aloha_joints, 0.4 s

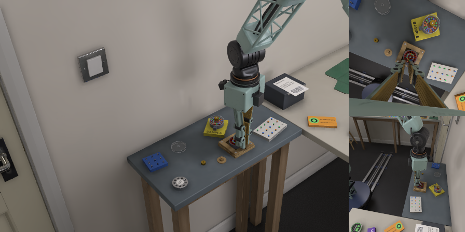R joints 10 52 94 0 35 154, 859 -144 51, 0 0 -100, 27 -96 0, 13. Torso joints 161. Camera 70 636 990, 67 -43 -60, -58 -81 -7
[0.172, 0.910, 1.632, 0.002, 0.603, 2.695, 0.08, 0.161]

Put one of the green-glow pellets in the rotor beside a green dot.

[0.174, 0.905, 1.631, 0.002, 0.609, 2.684, 0.11, 0.161]
